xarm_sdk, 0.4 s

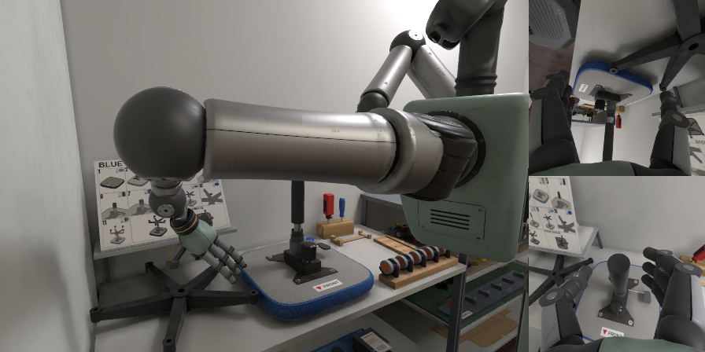R 532 -101 435, 85 -5 -52, -5 -100 2, 75, tips 0 -47 145, 23 45 146, 0 46 147, -23 46 147. L 523 291 223, 7 -54 -84, 99 13 0, 126, tips 0 76 145, 23 -74 147, 0 -74 147, -23 -74 147. Base. Camera -57 690 568, 69 -70 -17, -71 -70 -2
right.set_servo_cartesian([531.6, -101.3, 434.6, 177.8, -58.4, -0.8])
right.set_gripper_position(505)
right.move_thumb(0.0, -46.8, 144.6)
right.move_index(23.0, 45.3, 146.4)
right.move_middle(0.0, 45.9, 146.6)
right.move_ring(-23.0, 45.7, 146.5)
left.set_servo_cartesian([523.1, 290.7, 222.6, 180.0, 32.9, 97.7])
left.set_gripper_position(850)
left.move_thumb(0.0, 75.7, 144.9)
left.move_index(23.0, -74.0, 146.6)
left.move_middle(0.0, -74.0, 146.6)
left.move_ring(-23.0, -74.0, 146.6)
base.move(0.0, 0.0, 0.0)

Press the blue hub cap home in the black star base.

right.set_servo_cartesian([531.3, -101.3, 434.4, 177.8, -58.4, -0.8])
right.set_gripper_position(710)
right.move_thumb(0.0, -66.3, 147.7)
right.move_index(23.0, 83.1, 141.6)
right.move_middle(0.0, 64.2, 148.8)
right.move_ring(-23.0, 83.1, 141.5)
left.set_servo_cartesian([522.9, 290.7, 222.8, 179.9, 32.9, 97.6])
base.move(0.1, 0.0, 0.0)
